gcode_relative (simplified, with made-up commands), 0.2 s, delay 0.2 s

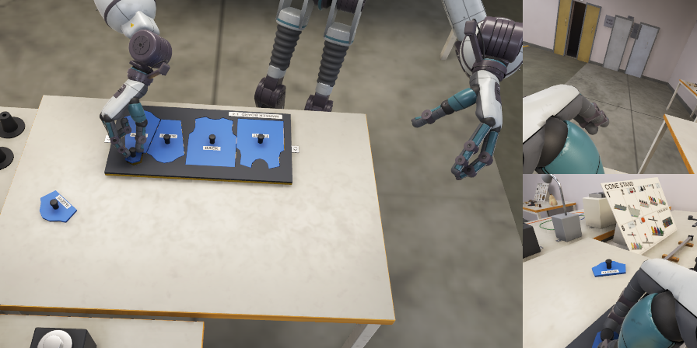R 766 -224 50, 37 42 -83, 77 -64 2, 4, tips 21 41 153, 24 75 155, 9 56 78. L 650 457 316, 57 -48 -67, -71 -70 -10, 119, tips 21 13 152, 30 -130 154, 6 -130 154. Camera 1408 330 1089, -56 -18 -81, -39 92 7

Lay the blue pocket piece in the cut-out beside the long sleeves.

T1 G91 G1 X-4.1 Y1.7 Z-1.8 A0.0 B0.0 C0.0 S0.0
T2 G91 G1 X0.0 Y0.1 Z0.0
